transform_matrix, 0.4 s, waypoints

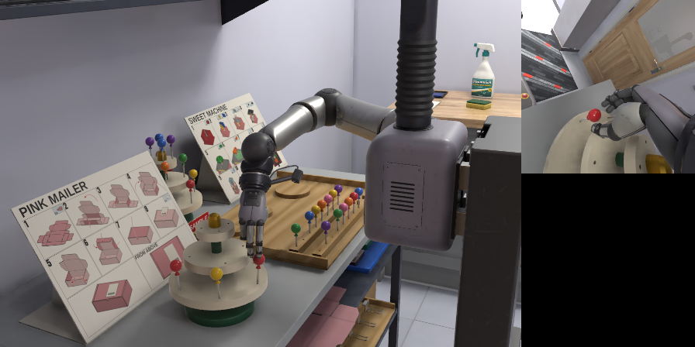R 330 82 157, 4 0 -100, -31 95 -1, 32, tips 12 17 105, 20 62 106, 5 61 105, -9 35 48. Base. Camera -163 1025 676, 43 -84 -32, -90 -44 -3
matrix: -0.951 -0.307 0.040 0.330 -0.307 0.952 0.000 0.082 -0.038 -0.013 -0.999 0.157; gripper: 0.032; thumb: 0.012 0.017 0.105; index: 0.020 0.062 0.106; middle: 0.005 0.061 0.105; ring: -0.009 0.035 0.048
base: 0.000 0.000 0.000

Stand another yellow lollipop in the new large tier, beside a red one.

matrix: -0.840 -0.542 0.028 0.342 -0.542 0.840 0.006 -0.062 -0.027 -0.011 -1.000 0.164; gripper: 0.038; thumb: 0.012 0.014 0.105; index: 0.020 0.065 0.105; middle: 0.005 0.064 0.105; ring: -0.009 0.034 0.055
